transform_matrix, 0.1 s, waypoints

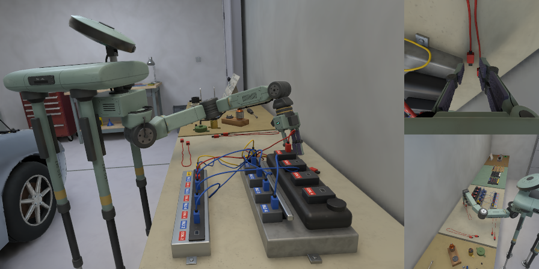R 845 58 65, 23 -26 -94, 75 66 0, 31. Base. Camera 807 -946 447, -30 91 -29, 96 29 -8
matrix: -0.624 0.748 0.226 0.845 0.701 0.664 -0.260 0.058 -0.344 -0.003 -0.939 0.065; gripper: 0.031
base: 0.000 0.000 0.000

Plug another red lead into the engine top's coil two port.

matrix: -0.624 0.748 0.226 0.841 0.701 0.664 -0.259 0.060 -0.344 -0.003 -0.939 0.063
base: 0.001 0.000 0.000
